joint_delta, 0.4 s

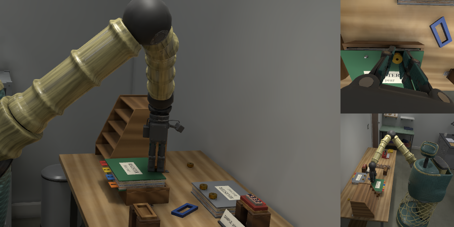R joints 140 26 37 115 128 55 85, 651 -106 903, 0 0 -100, -50 -87 0, 22. Torso joints 492. Base. Camera -251 -1543 1467, 53 81 -22, 84 -53 7

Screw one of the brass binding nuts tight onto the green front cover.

R525468461501543467685478 B500500500
